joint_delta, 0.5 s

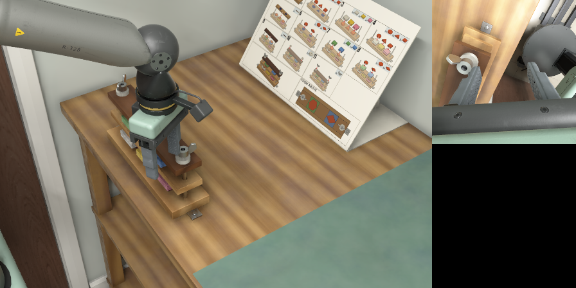R joints 48 2 37 114 -1 64 50, 419 -78 981, 0 0 -100, -87 -49 0, 62. Torso joints 397. Camera 90 -766 1662, 41 64 -65, 84 -54 0

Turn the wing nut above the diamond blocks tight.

R462569511435454515562501
